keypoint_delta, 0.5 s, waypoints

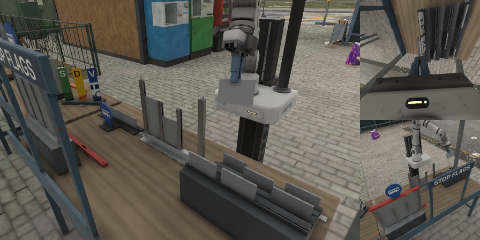R 152 214 631, -13 90 -41, 65 39 65, 5. Base. Camera 1415, -1 48 88, 100 3 0

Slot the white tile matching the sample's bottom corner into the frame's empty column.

R389516631524530582519513579 B500500500
